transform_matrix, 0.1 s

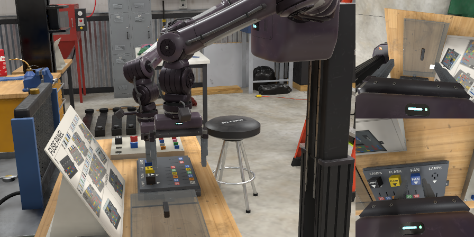R 499 -43 59, 0 0 -100, -12 -99 0, 38. L 476 315 163, 0 0 -100, 99 -12 0, 110. Base. Camera 697 1354 565, -20 -94 -26, -98 22 -3
right matrix: 0.993 -0.120 -0.002 0.499 -0.120 -0.993 -0.002 -0.043 -0.001 0.002 -1.000 0.059; gripper: 0.038
left matrix: 0.116 0.993 -0.002 0.476 0.993 -0.116 0.001 0.315 0.001 -0.002 -1.000 0.163; gripper: 0.110
base: 0.000 0.000 0.000

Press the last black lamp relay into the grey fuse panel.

right matrix: 0.993 -0.119 -0.001 0.502 -0.119 -0.993 -0.002 -0.016 -0.001 0.002 -1.000 0.070
left matrix: 0.116 0.993 -0.002 0.475 0.993 -0.116 0.002 0.315 0.002 -0.002 -1.000 0.163
